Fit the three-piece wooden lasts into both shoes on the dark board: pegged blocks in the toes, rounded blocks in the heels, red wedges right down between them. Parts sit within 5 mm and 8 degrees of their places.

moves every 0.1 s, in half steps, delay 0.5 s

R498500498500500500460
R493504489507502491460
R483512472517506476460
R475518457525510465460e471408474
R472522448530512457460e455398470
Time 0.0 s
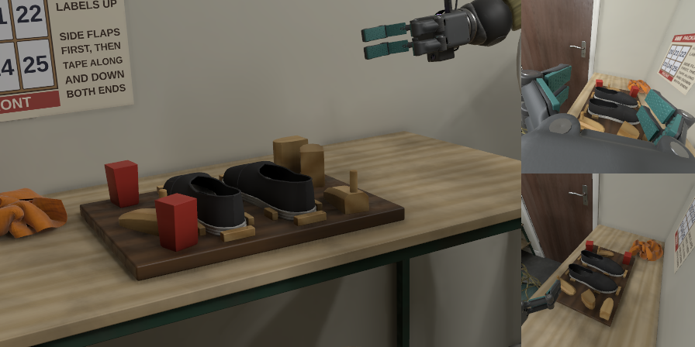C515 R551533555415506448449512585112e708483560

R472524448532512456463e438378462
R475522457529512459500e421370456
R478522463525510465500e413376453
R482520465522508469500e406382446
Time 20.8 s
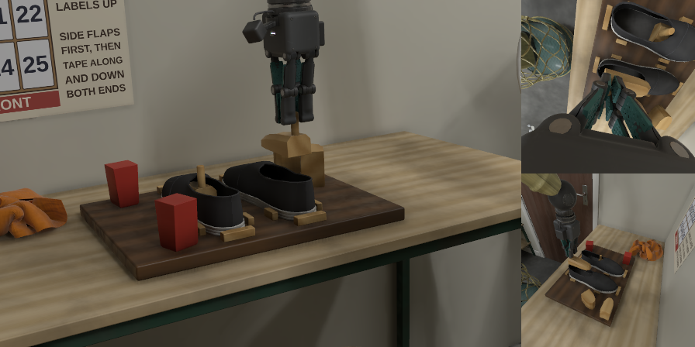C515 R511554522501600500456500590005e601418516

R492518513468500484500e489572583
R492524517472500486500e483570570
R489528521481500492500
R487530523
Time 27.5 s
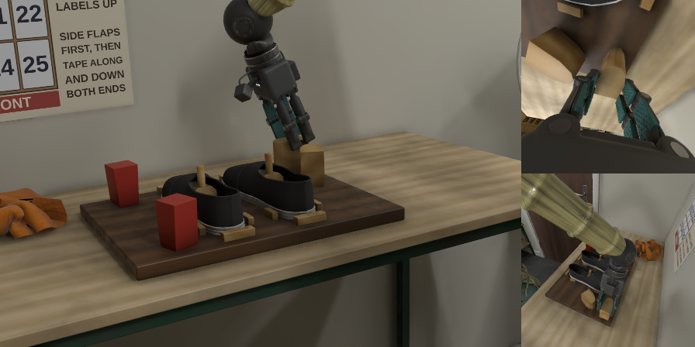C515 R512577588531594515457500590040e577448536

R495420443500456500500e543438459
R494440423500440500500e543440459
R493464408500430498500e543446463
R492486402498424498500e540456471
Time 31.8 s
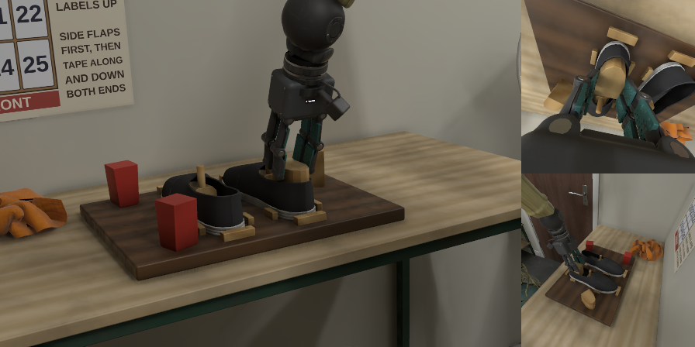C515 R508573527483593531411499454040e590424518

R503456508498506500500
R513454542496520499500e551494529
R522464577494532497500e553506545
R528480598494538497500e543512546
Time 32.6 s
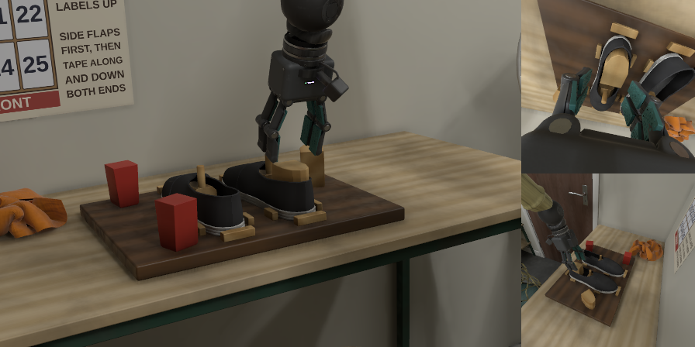C515 R510565532487594531407499463063e600423523

R515510554500518500500e505514521
R508512533e500514518
R504516517e495510509
R501512506
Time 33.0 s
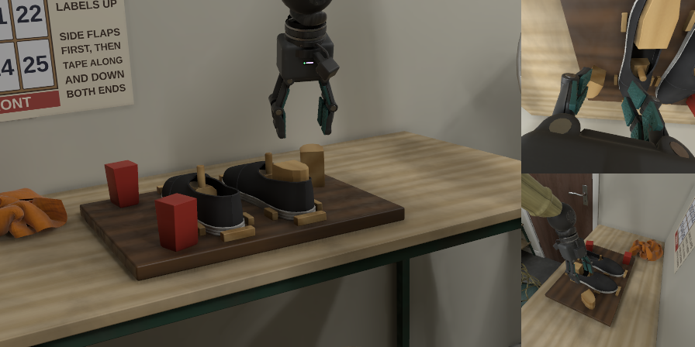C515 R516563554497596529400500492063e605426531

R500506500
R500502498
hold
hold
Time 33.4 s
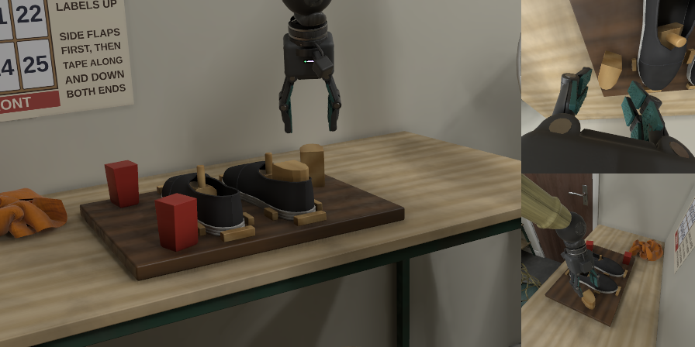C515 R519566565501596529400500503063e605429535

hold
hold
R500514500
R500528500
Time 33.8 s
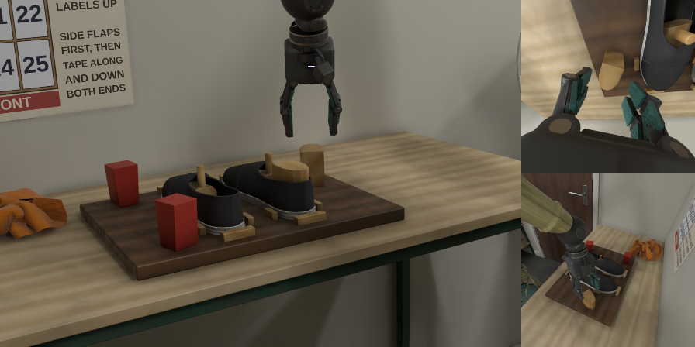C515 R519567565501596529400500503063e605429535

R498536498
R498534498502498500500e479514505
R500530498e483512506
R502524500e487510504
R500514500e492506501
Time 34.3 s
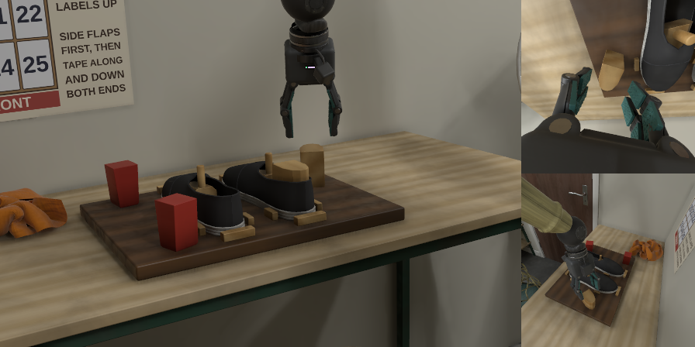C515 R519569565501596529400500503063e603430535

Re498500500
R500498498
hold
R500500500500500500466
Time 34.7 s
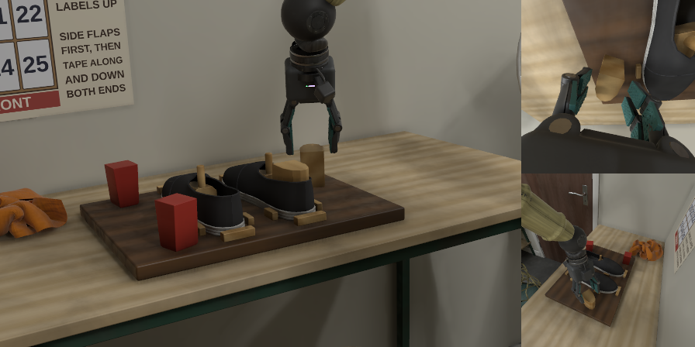C515 R519576565501595530400500502063e599433536

hold
hold
hold
R500494500
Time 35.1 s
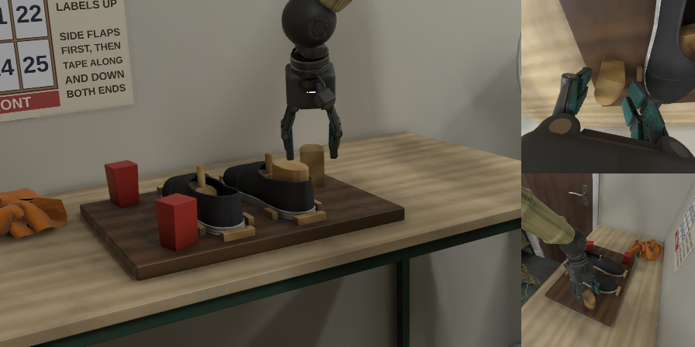C515 R519577565501595530400500502063e598433536

R498474498500496500500
R497450496500492500500
R492426487500476500500e555476499
R482414480500456500500e571480509
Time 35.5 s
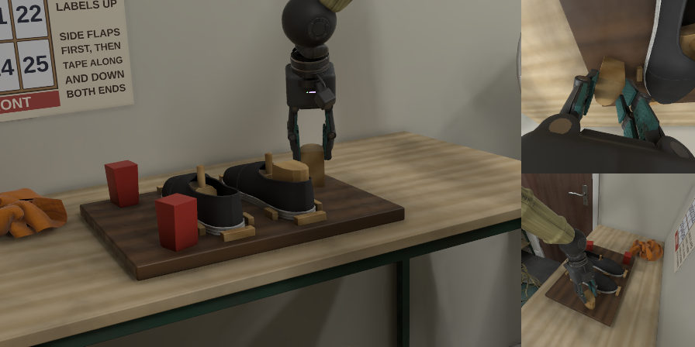C515 R519577565501595530400500502040e598433536

R474422470500436500500e576492522
R468440464500422500500e570510535
R465462461500414500500e562528548
R465476461498412500500e551542557
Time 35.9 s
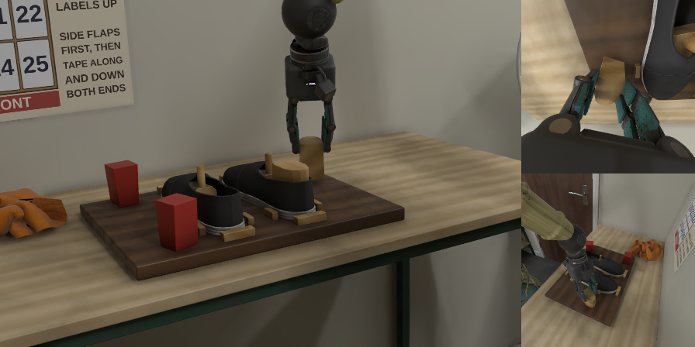C515 R519570564499595530400500497040e605429535

R465488459498412500500e542554564
R465494457500414500500e532564565
R465500457500414500500e524572566
R465500457498412500500e514578564
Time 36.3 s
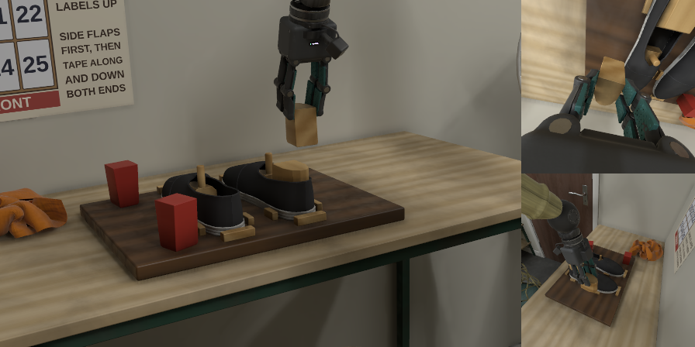C515 R513555557485595526414500449040e620431542

R467502459498412502500e505580559
R467502458498412502500e493582554
R467502458500414500500e478580546
R465500457500412500500e467576538
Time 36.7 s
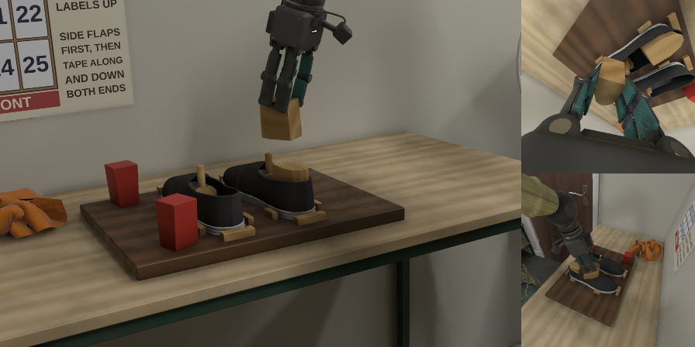C515 R505552548473595512463501407040e627443555

R465502457498412500500e456572529
R467502458498412500500e447568521
R467502458500412502500e440560513
R467500458500412502500e431550503
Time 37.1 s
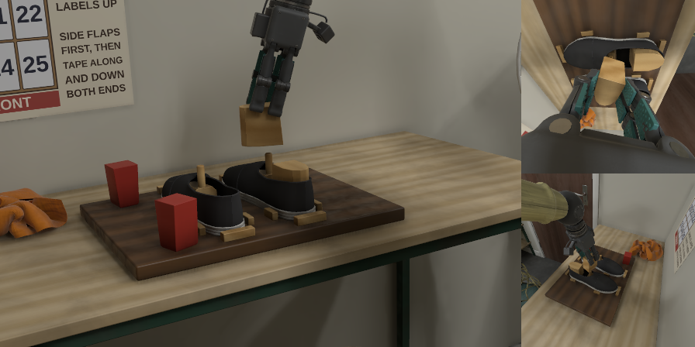C515 R498552540471595492527500404040e625460566

R469502458500412500500e424546496
R469504460500414500500e419542490
R469508462500418500500e419536484
R473510462500422500500e422532480
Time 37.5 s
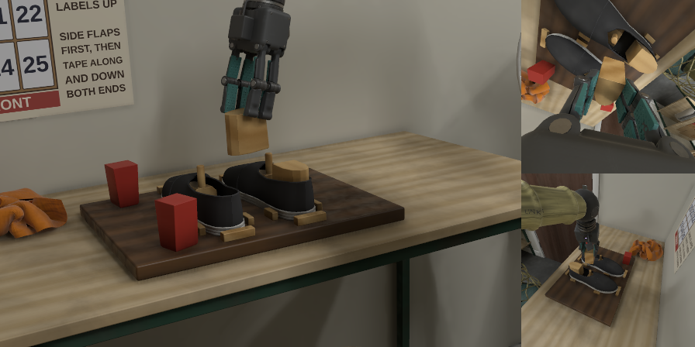C515 R491552531482595476580500440040e614474571

R476512469500436500500
R481514475500454500500
R490518487500476500500
R497520494500492502500
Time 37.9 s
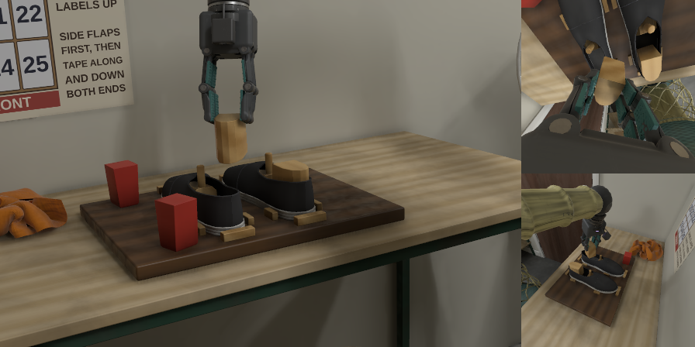C515 R485553522500595470600500500040e597483569

R498516498
R500508498
hold
hold
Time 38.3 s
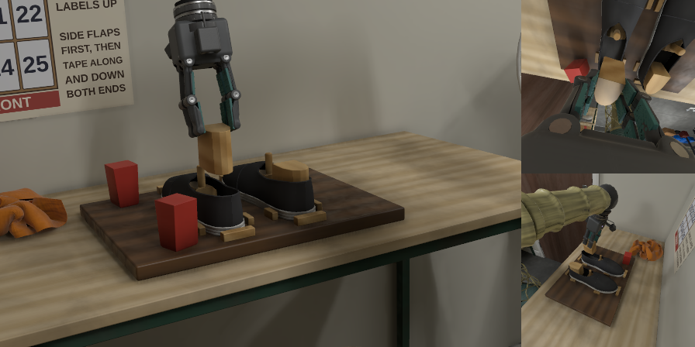C515 R480556516513595473591500542040e586487565

R500498500
hold
R500502500
R502514502500498498500
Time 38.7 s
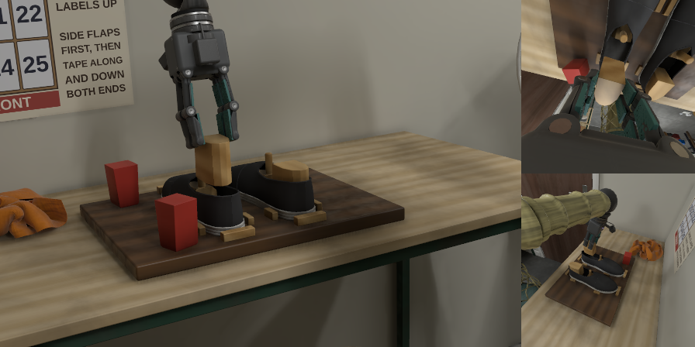C515 R480559516513595473590500543040e586488566

R506530503e497522506
R504542501
R502548500
R502542498
R503534494
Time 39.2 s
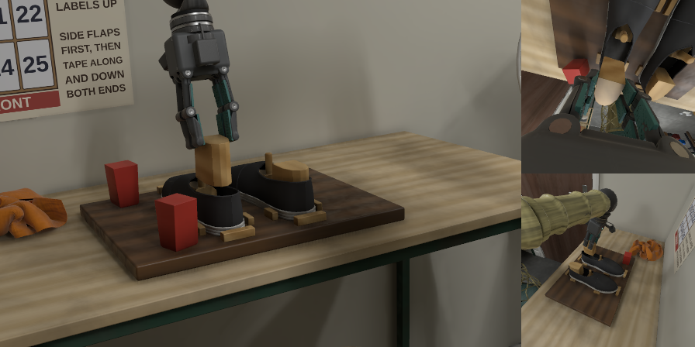C515 R480559516513595473590500543040e586489566

R503524492
R505514491
hold
R502500496
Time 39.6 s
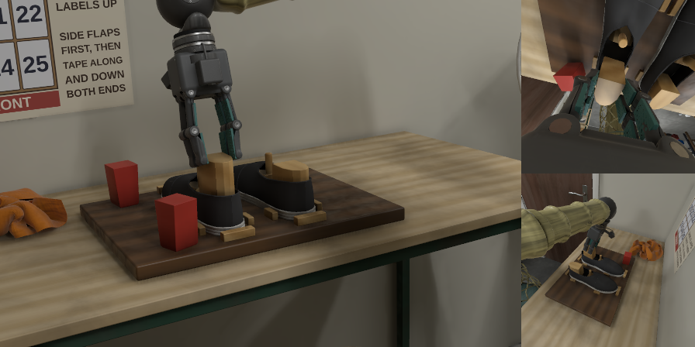C515 R480569516514595473590500544040e585494567

hold
hold
R500500500500500498522
hold
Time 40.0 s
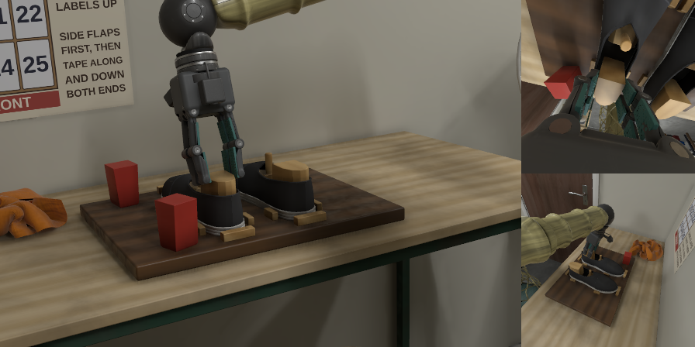C515 R481573515513595473590500544040e585495567

hold
hold
R500494500
R498474498500500502500e504494501
R495454493503498504500e504480497
